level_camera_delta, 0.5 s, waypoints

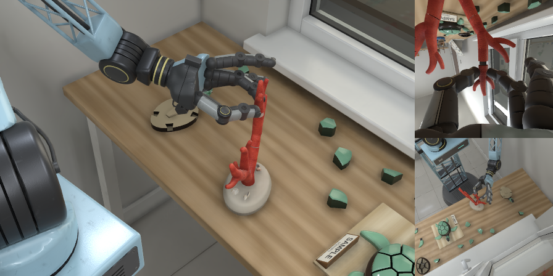R 97 726 833, 94 20 -26, 29 -12 95, 13, tips 0 -21 176, 30 94 177, 0 16 178, -30 94 177. Base. Camera 945, 1 71 71, 100 -1 0

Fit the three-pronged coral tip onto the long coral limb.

R500510500500500500487t500514495i500500500m500479490r500499500 B500500500
